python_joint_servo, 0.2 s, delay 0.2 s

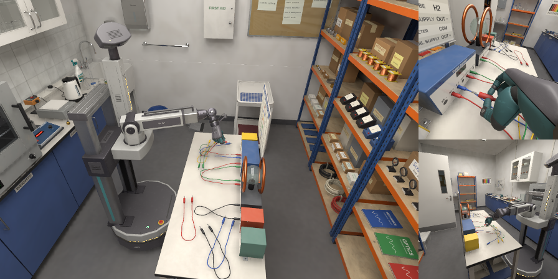R joints -13 93 72 -43 -82 120, 686 7 119, 48 -2 -88, -8 -100 -2, 0, tips 17 37 104, 19 58 104, 7 33 70, -8 29 64, -17 31 56. Torso joints 611. Base. Camera 650 -1371 1152, -4 81 -59, 100 6 1
arm.servo_j([-0.225, 1.623, 0.072, -0.753, -1.424, 2.089])
arm.gripper.move(0.000)
arm.move_thumb(0.017, 0.037, 0.104)
arm.move_index(0.019, 0.058, 0.104)
arm.move_middle(0.007, 0.033, 0.070)
arm.move_ring(-0.008, 0.029, 0.064)
arm.move_little(-0.017, 0.031, 0.056)
torso.move(0.611)
base.move(0.000, 0.000, 0.000)

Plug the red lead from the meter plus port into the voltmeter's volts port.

arm.servo_j([-0.362, 1.532, 0.124, -0.783, -1.443, 2.234])
arm.move_thumb(0.019, 0.047, 0.098)
arm.move_index(0.020, 0.049, 0.099)
arm.move_ring(-0.008, 0.029, 0.063)
arm.move_little(-0.017, 0.031, 0.057)
